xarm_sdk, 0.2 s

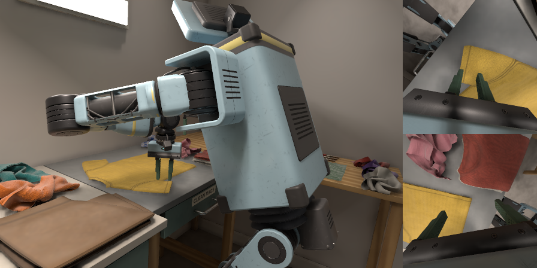R 334 -161 970, -1 1 -100, -87 -49 0, 110. L 270 122 861, -1 0 -100, 83 56 -1, 30. Base. Camera -320 769 1192, 55 -81 -19, -82 -58 7
right.set_servo_cartesian([334.5, -161.0, 970.3, 179.8, 0.5, -60.5])
right.set_gripper_position(850)
left.set_servo_cartesian([270.0, 122.1, 860.7, -179.7, -0.1, 124.1])
left.set_gripper_position(235)
base.move(0.0, 0.0, 0.0)

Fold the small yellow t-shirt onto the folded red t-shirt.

right.set_servo_cartesian([334.4, -159.7, 966.6, 179.8, 0.5, -60.0])
left.set_servo_cartesian([269.7, 122.4, 860.0, -179.7, -0.1, 124.1])
